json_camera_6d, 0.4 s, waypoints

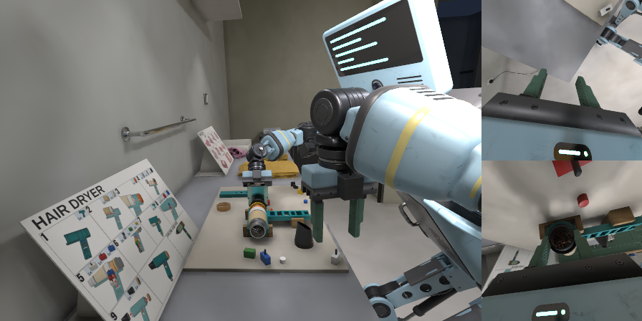R 63 154 881, 0 87 -49, 100 -4 -8, 46. L 168 125 426, 6 97 24, 99 -9 13, 58. Base. Camera 424, -5 -97 -23
{"right": {"position": [0.063, 0.154, 0.881], "rotation": [0.094, 0.491, 0.866, 0.996, -0.044, -0.084], "gripper": 0.046}, "left": {"position": [0.168, 0.125, 0.426], "rotation": [-0.149, -0.225, 0.963, 0.987, -0.090, 0.132], "gripper": 0.058}, "base": [0.000, 0.000, 0.000]}

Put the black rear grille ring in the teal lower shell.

{"right": {"position": [0.063, 0.159, 0.883], "rotation": [0.095, 0.491, 0.866, 0.995, -0.043, -0.085], "gripper": 0.041}, "left": {"position": [0.168, 0.125, 0.426], "rotation": [-0.149, -0.225, 0.963, 0.987, -0.090, 0.132], "gripper": 0.058}, "base": [0.000, 0.000, 0.000]}
